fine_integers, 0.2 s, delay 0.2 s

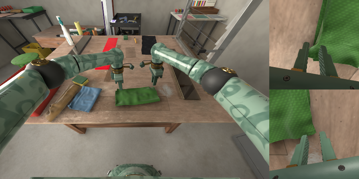R 624 -129 48, -10 -2 -100, 98 17 -10, 23. L 592 94 33, -15 -2 -99, -98 -15 15, 20. Base. Head 0 50. Camera 183 0 497, 64 0 -77, 0 -100 0
62355,-12941,4817,-19872,-23527,1229,2279,59228,9427,3283,22979,-19671,-1446,2040,0,0,0,22,8728

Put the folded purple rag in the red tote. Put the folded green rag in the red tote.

61548,-13624,7334,-20549,-23663,229,2405,60565,11962,4853,23401,-20761,-102,2040,-1,-7,0,29,8730
